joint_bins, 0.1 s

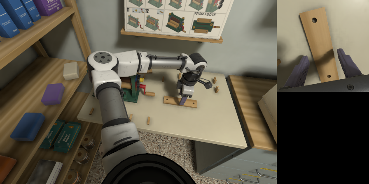R joints -36 95 99 104 -93 -81 -158, 717 -129 41, -1 1 -100, -100 0 1, 58. Torso joints 677. Base. Head 10 50. Camera 246 14 604, 64 12 -76, 18 -98 0

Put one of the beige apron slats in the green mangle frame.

128 127 129 128 129 129 128 134 128 128 128 128 128 128
